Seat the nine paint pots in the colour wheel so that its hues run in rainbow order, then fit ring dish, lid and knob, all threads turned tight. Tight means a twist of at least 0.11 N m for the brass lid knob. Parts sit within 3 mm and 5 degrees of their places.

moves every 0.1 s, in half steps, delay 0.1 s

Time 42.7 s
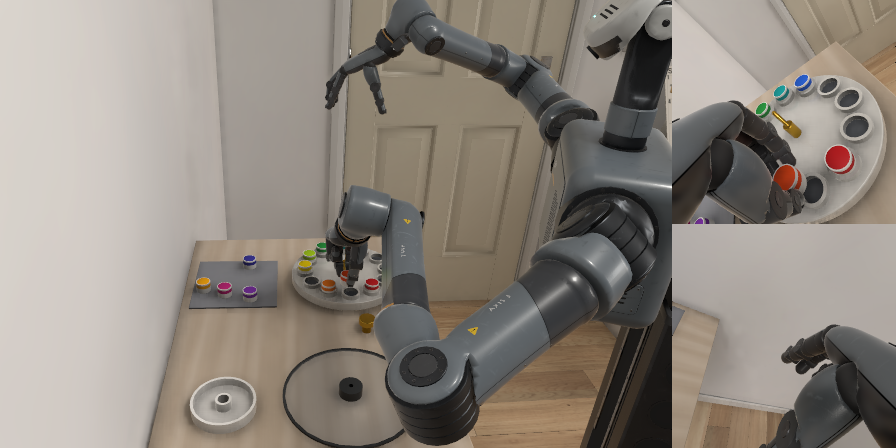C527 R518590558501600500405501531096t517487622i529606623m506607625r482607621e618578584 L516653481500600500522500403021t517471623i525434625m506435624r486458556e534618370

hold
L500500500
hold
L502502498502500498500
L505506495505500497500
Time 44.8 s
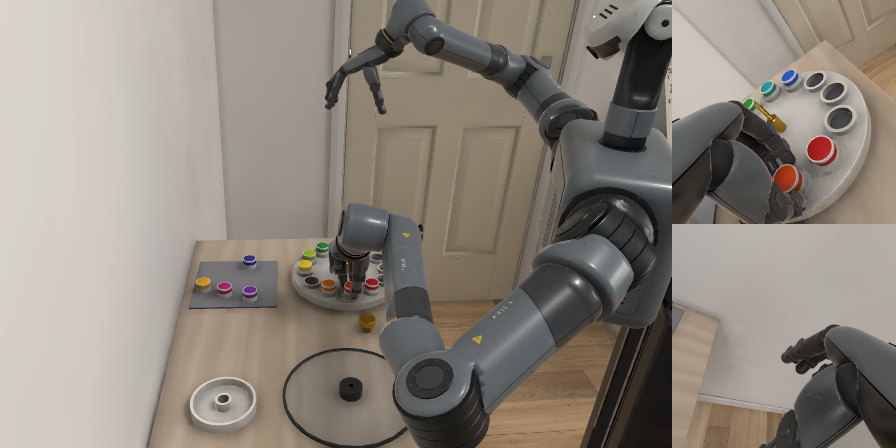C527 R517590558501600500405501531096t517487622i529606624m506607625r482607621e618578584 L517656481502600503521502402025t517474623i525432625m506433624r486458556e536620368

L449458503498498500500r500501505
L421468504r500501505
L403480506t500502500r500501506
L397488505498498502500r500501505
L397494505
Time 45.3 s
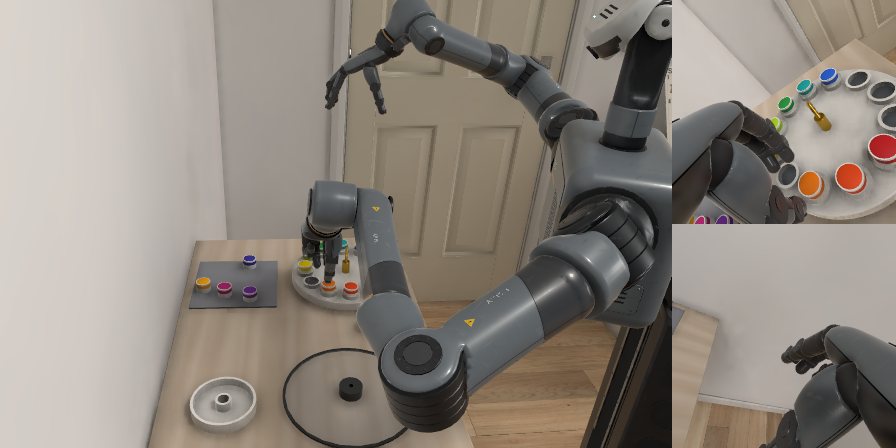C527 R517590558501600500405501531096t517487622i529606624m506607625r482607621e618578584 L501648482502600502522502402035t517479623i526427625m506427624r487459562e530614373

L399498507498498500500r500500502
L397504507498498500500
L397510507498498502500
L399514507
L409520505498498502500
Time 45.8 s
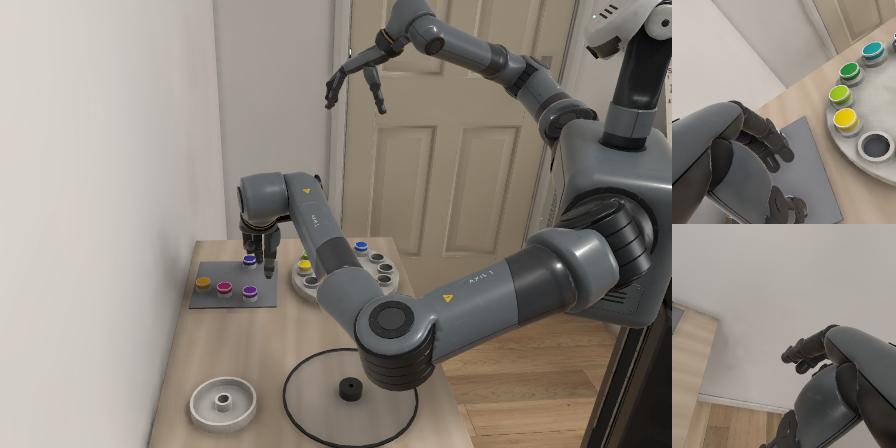C527 R517590558501600500405501531096t517487622i529606623m506607625r482607621e618578584 L472647484501600501523500403036t517479623i526427625m506427624r487460566e524612386

L423526503
L447530502498500502500
L469530501
L486518501
hold
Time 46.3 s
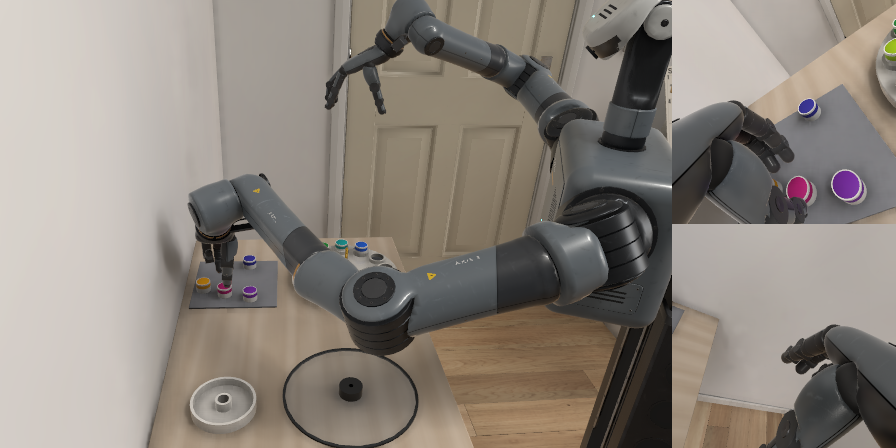C527 R517590559501600500405501531096t517487622i529606623m506607625r482607621e618578584 L454654485501600500524500403036t517479623i526427625m506427624r487460566e520611400

hold
hold
L500512498
L500524498
L502528500
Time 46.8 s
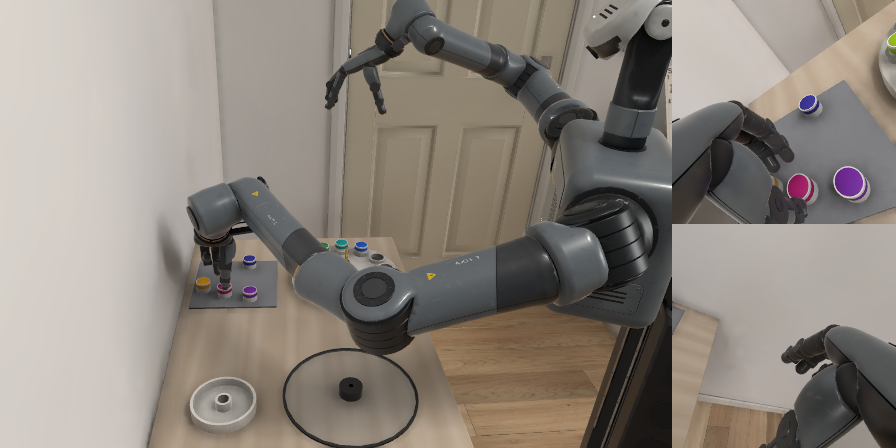C527 R518590558501600500405501531096t517487622i529606624m506607625r482607621e618578584 L454655485500600500524500403036t517479623i526427625m506427624r487460566e521612400

L502524502
L500518502
L500510500
hold
hold
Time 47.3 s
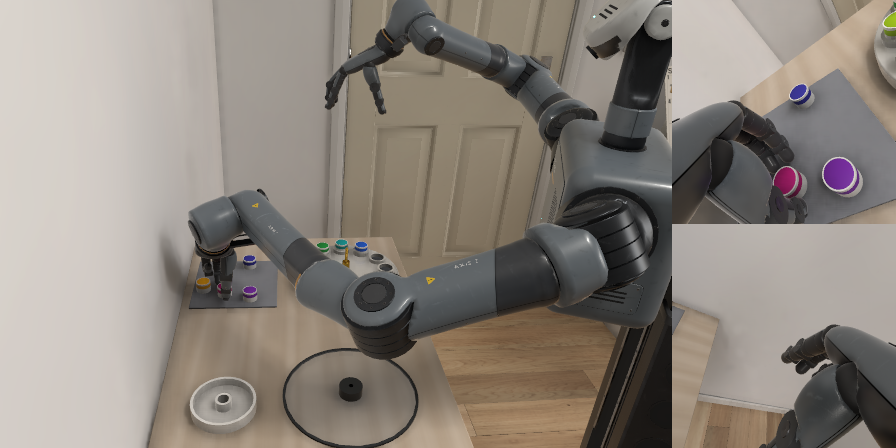C527 R517590558501600500405501531096t517487622i529606624m506607625r482607621e618578584 L454661485500600500524500403036t517479623i526427625m506427624r487460566e521614400

L500500500
hold
Lt500497500i500503500m500502500
Lt500492500i499509500m500508500
Lt500494500i499506500m500506500
Lt500496499i500502499m500502499r500500499
Lt501492498i500504499m500503499r500500497
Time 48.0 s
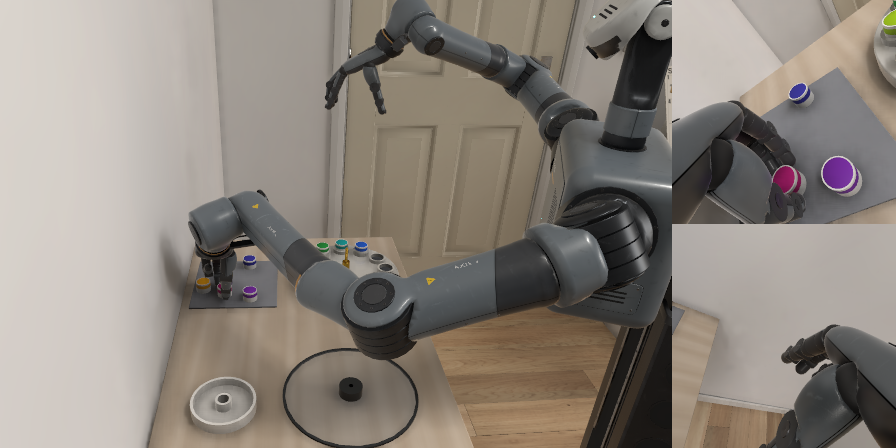C527 R517590558501600500405501531096t517487622i529606624m506607625r482607621e618578584 L454661485500600500524500403024t517474624i525433625m506433624r487460566e521614400

Lt501490498i500505499m500504499
L500496498r500500497
L500476498i500505499m500504499r500500497
L504450499i500506498r500500497e493476489
L519428504500504500500t501492498m500505498r500500497e494470481
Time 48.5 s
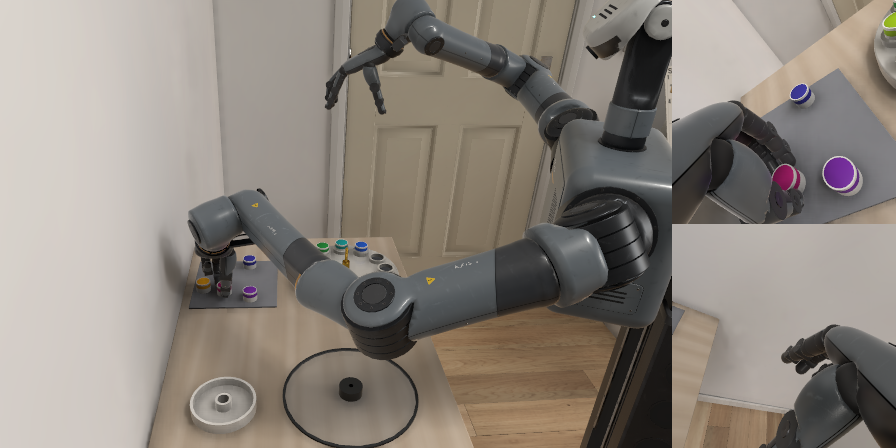C527 R517590558501600500405501531096t517487622i529606624m506607625r482607621e618578584 L454659485500600500524500403021t517471623i525433625m506433624r487460562e521613400

L538418506500506500500m500505499r500500497e496470472
L565426508500506500500e502482463
L586440509500506500500t501491498i500505499m500504499r500499498e507492457
L599456512502506500500e511500457
L604466513502506498500e510498463
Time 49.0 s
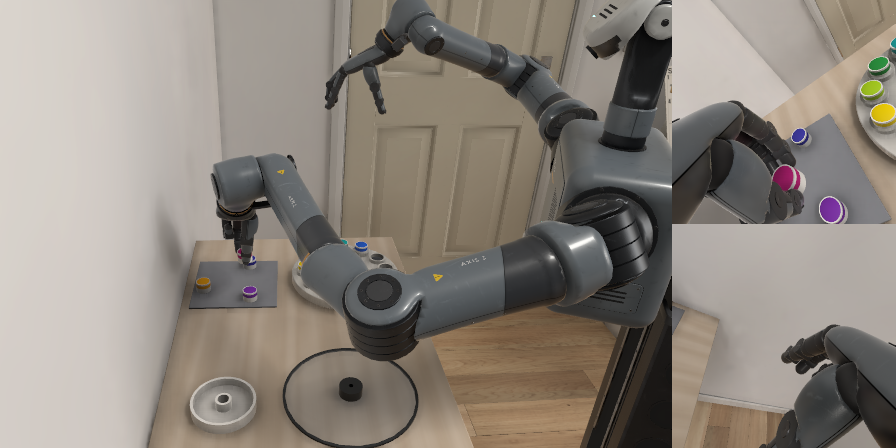C527 R518590558501600500405501531096t517487622i529606624m506607625r482607621e618578584 L470640487499600500519500402021t517472623i525434624m506434624r487459558e521608389

L607478512500508498500r500499499
L609486512500508498500
L612494513500506498500
L612500513500506498500
L610508514500506500500
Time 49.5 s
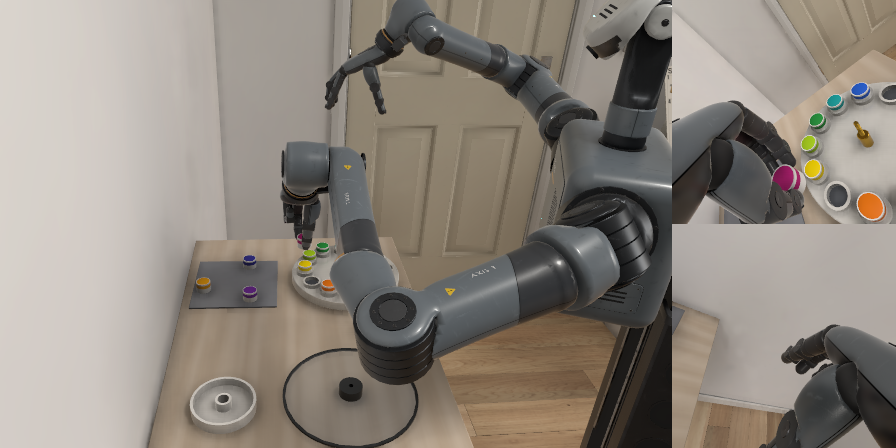C527 R517590558501600500405501531096t517487622i529606623m506607625r482607621e618578584 L497635490500600500514500401021t517472623i525434624m506434624r487458557e524608383

L608516514502508500500
L607526512502508498500
L601538512500506498500
L584552509500506500500
L563560508500506500500
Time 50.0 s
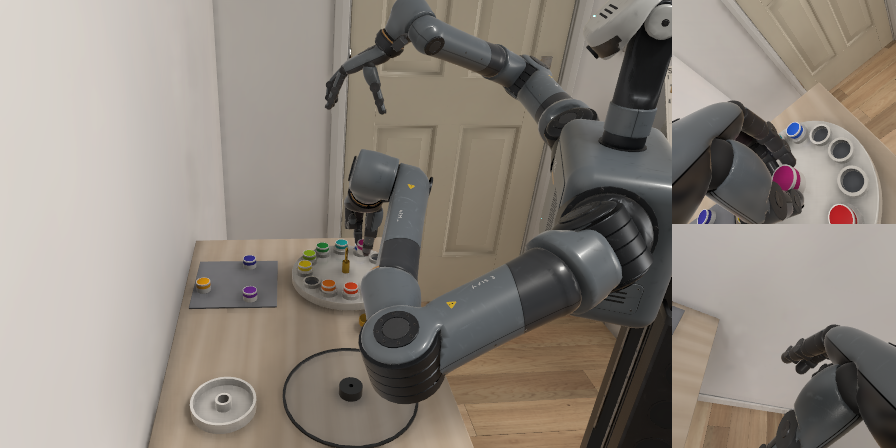C527 R518590558501600500405501531096t517487622i529606623m506607625r482607621e618578584 L526642493500600500508500400021t517472623i525434624m506434624r487458557e526615382

L536556504500504498500
L513544501500504498500
L502526500
hold
hold
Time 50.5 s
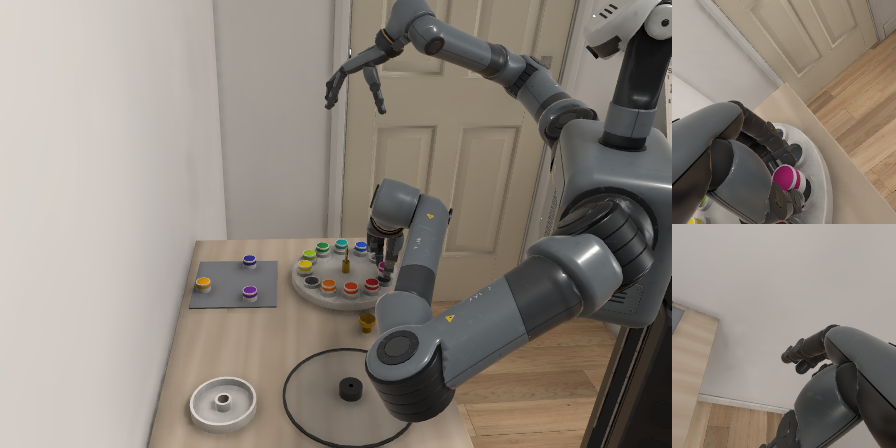C527 R517590558501600500405501531096t517487622i529606624m506607625r482607621e618578584 L535654494500600500504500400021t517472623i525434624m506434624r487458557e529622382

L500500500
L500500500500500502500
L500504498499500504500
L499506496499500506500
L502508498
L502508498
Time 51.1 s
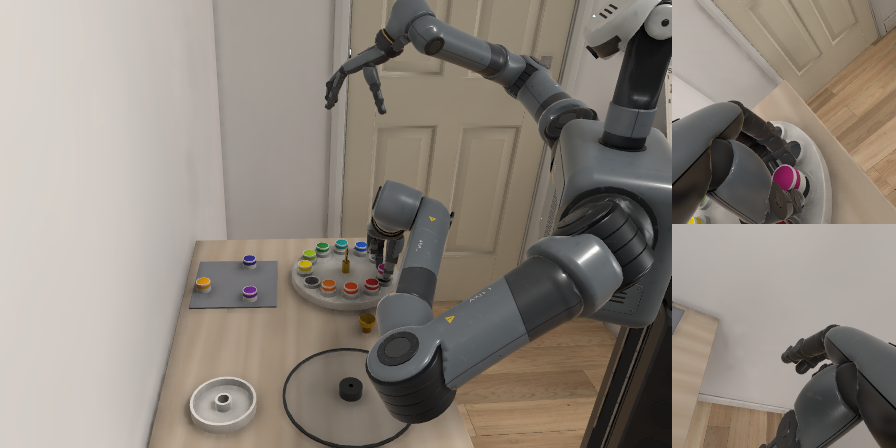C527 R517590558501600500405501531096t517487622i529606624m506607625r482607621e618578584 L535655493497600499504500400021t517472623i525434624m506434624r487458557e530622381

L500508500
L500508500
L500508500t500491498i500504499m500505498r500499499
L500510500
hold
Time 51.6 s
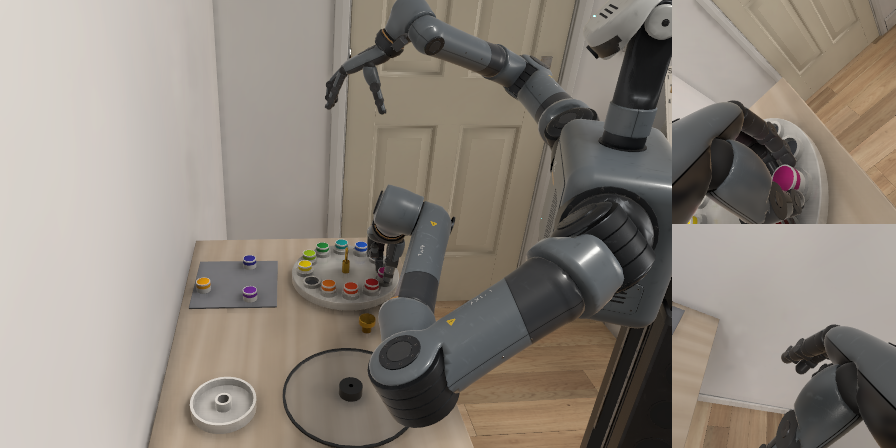C527 R518590558501600500405501531096t517487622i529606624m506607625r482607621e618578584 L535657493497600500504500400021t517472623i525434624m506434624r486458557e530623381

hold
hold
L500502500t500495499i500502500m500502499
Lt501500500i500501500m500501500
Lt500501500i500499500m500499500
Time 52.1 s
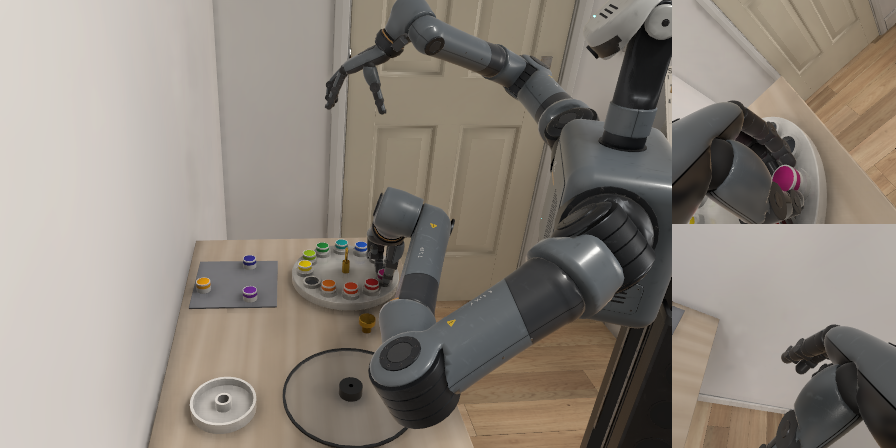C527 R518590558501600500405501531096t517487622i529606624m506607625r482607621e618578584 L535658493497600500504500400021t516472623i525434624m506435624r486457556e530623381

L500498500t500501500i500498500m500498500
L500484500t500502500i500497500m500497500
L498468498500496500500t500502500i500497500m500497500
L483450498500490500500t500505500i500496500m500495501r500502504e484472502
L466438495500484500500i500496500r500503506
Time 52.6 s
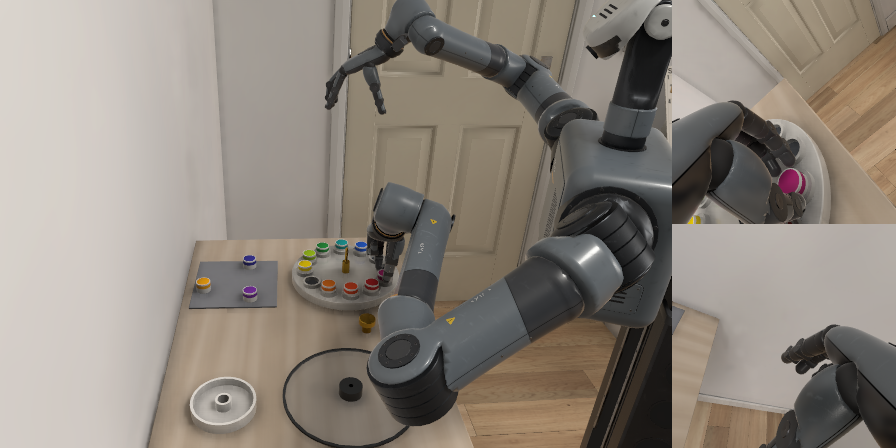C527 R517590559501600500405501531096t517487622i529606624m506607625r482607621e618578584 L534655493497600499505500400027t516475624i525431624m506432624r486457556e530622381

L438442490500480498500r500502508
L414454485500478498500i500498500
L402466484502478498500m500499500r500500504
L397478483502476500500
L396488483500476500500r500500502
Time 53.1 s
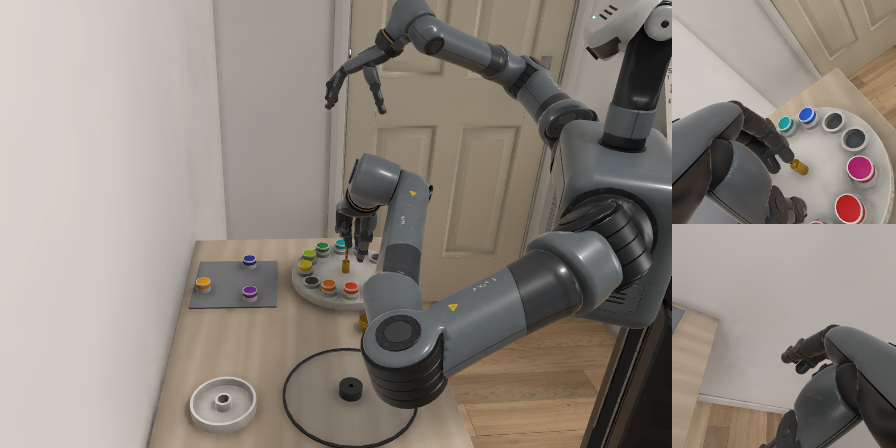C527 R517590558501600500405501531096t517487622i529606624m506607625r482607621e618578584 L517641491499600499523500403035t516479624i526427625m506428625r487460565e526614380

L396496483500476500500
L395504481500476500500
L395512481500476500500
L397522483500478500500
L402532484500478500500
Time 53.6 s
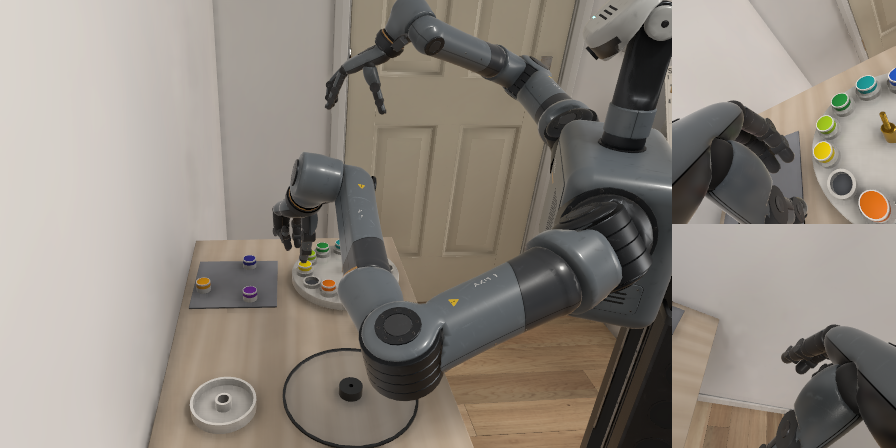C527 R517590558501600500405501531096t517487622i529606624m506607625r482607621e618578584 L488640486500600499545500410036t516479624i526427625m506427625r487460567e525611381

L417542486500484500500
L436550490500490502500
L459548493
L483542496500498502500
L496524499
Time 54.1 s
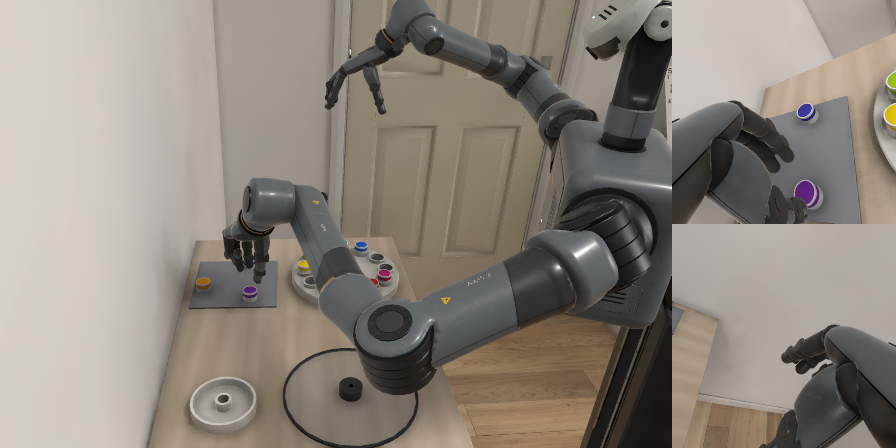C527 R517590558501600500405501531096t517487622i529606623m506607625r482607621e618578584 L467652483500600500556500417036t516479624i526427625m506427625r487460567e525615386

hold
hold
hold
hold
L502514500
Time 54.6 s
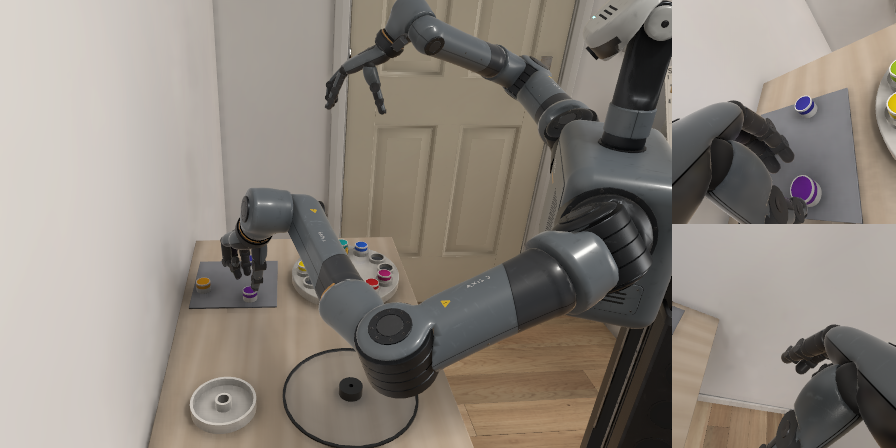C527 R517590558501600500405501531096t517487622i529606623m506607625r482607621e618578584 L467654483500600500556500417036t516479624i526427625m506427625r487460567e525616386

L504526499
L504530499
L502526500e502504500
L500520500
L500512500
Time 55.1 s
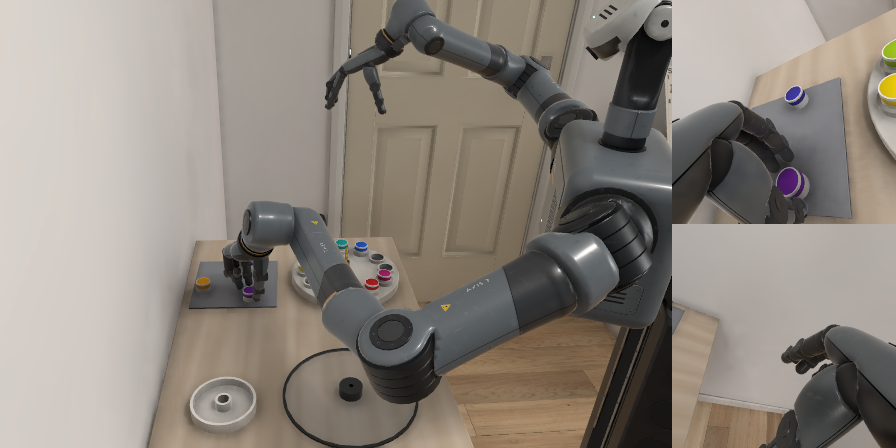C527 R517590558501600500405501531096t517487622i529606623m506607625r482607621e618578584 L467661482500600500556500417036t516479624i526427625m506427625r487460567e526618385

hold
L500502500
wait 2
Lt500497500i500502500m500503500
Lt500491500i499508500m500509500
Lt500497500i500504500m500503500
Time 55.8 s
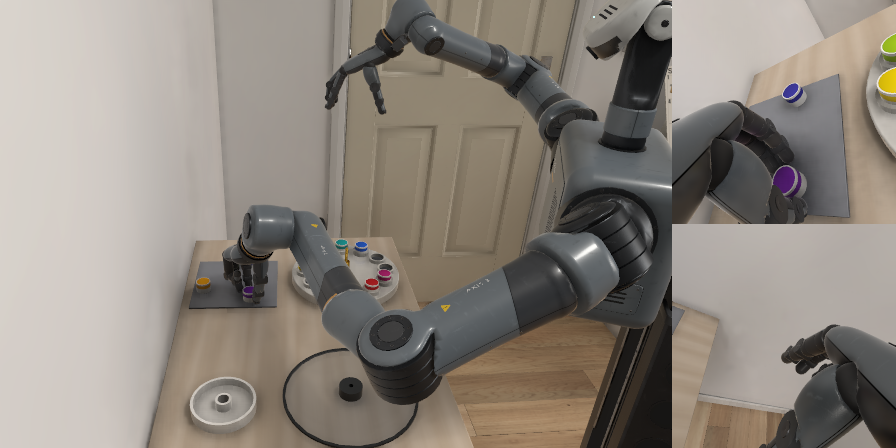C527 R517590558501600500405501531096t517487622i529606624m506607625r482607621e618578584 L467662483500600500556500417030t516476624i526430625m506430625r487460567e526618385

Lt501495499m500502499r500500499
Lt501491498i500504499m500504498r500500497
Lt501489498i500505499
L500496500m500505499r500500497
L500478500r500500497
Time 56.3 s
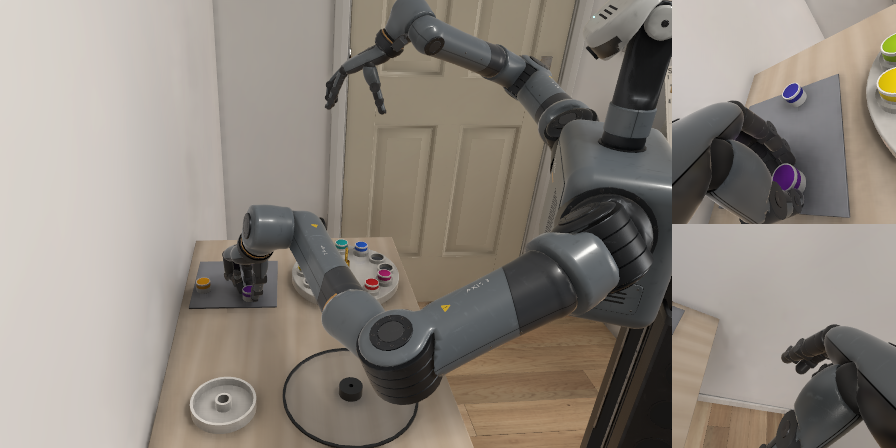C527 R517590558501600500405501531096t517487622i529606624m506607625r482607621e618578584 L467662483500600500556500417021t517471623i525433624m506433624r487460564e526618385

L502454500i500505499m500505499r500500497
L513430503r500500497
L527418508t501491498r500500497
L549420517
L569430525500502500500r500499498
